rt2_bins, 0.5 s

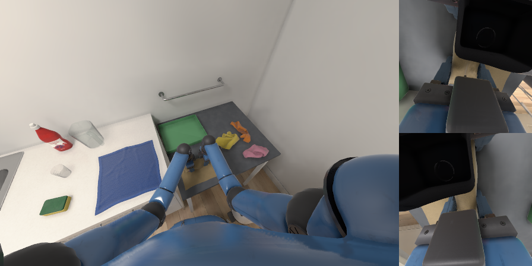R 503 -116 796, -3 10 -99, 98 22 -1, 47. L 483 -19 796, 2 -10 -99, -98 -21 0, 60. Base. Head -10 52. Camera 104 -13 1635, 60 -11 -79, -17 -98 0

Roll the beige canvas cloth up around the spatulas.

0 126 128 134 136 96 127 132 126 127 133 135 98 128 100 128 128 128 128 128
